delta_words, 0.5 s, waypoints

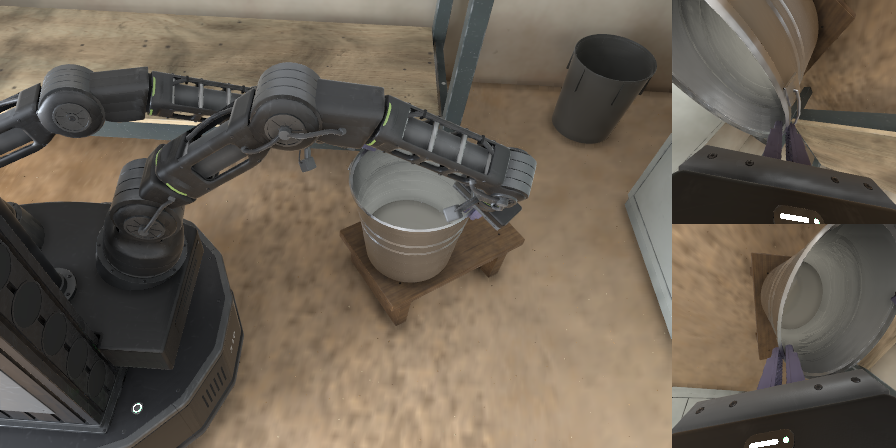R 281 801 644, 6 89 46, -68 -30 67, 9. L 85 808 834, 68 64 36, -66 33 67, 9. Camera 1219, 1 80 60, 100 -2 0

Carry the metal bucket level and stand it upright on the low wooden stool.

R left 5 down 5 away 15 tipaway 2 ccw 2 tipleft 1 close 8 L right 13 down 2 near 7 tipnear 1 cw 1 tipright 2 close 9
